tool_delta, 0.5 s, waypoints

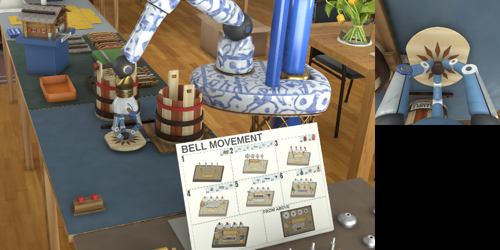R -182 862 1652, 1 100 0, -99 1 14, 22, tips 0 -18 146, 17 10 146, -17 10 146. Base. Camera 899, 2 44 90, 100 -4 0

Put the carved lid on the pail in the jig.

R493486398500499526485t500512494i484490491m515491493 B500500500
